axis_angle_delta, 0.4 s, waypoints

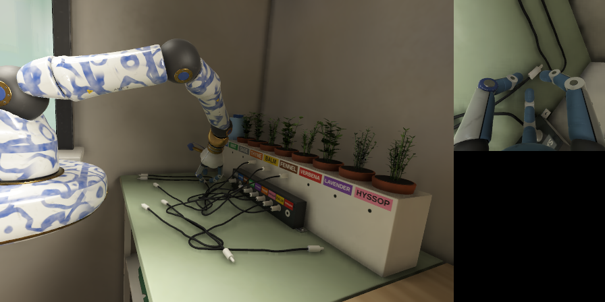R 592 247 36, 4 51 -86, 93 29 22, 31, tips 0 -21 147, 25 14 147, -18 11 147. Base. Camera 214 -677 321, 44 88 -17, 90 -43 8

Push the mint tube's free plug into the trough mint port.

position: 0.4 0.5 -1.8; rotation: 0.00 0.00 1.00 3.0; gripper: 2.6; thumb: 0.0 0.0 0.0; index: -0.6 -0.4 0.0; middle: 0.0 0.0 0.0
base: 0.0 0.0 0.0
